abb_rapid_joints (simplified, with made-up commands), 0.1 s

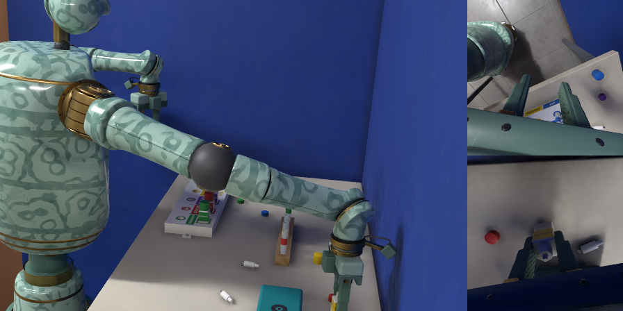R joints 77 67 -91 50 121 -85 34, 449 -627 48, 0 0 -100, -45 -89 0, 27. L joints 88 66 -82 120 124 -113 13, 401 301 176, 0 1 -100, 98 21 0, 40. Torso joints 371. Base. Camera -333 -1489 731, 48 82 -31, 87 -49 5
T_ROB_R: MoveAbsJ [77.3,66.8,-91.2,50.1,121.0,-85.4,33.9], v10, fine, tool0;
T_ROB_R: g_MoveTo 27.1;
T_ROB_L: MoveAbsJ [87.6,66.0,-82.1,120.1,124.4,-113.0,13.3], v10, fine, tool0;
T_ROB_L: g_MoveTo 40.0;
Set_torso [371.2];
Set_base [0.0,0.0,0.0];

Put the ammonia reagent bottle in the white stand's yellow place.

T_ROB_R: MoveAbsJ [77.4,66.7,-91.1,49.9,121.1,-85.7,33.9], v10, fine, tool0;
T_ROB_R: g_MoveTo 0.0;
Set_base [-0.1,0.0,0.0];
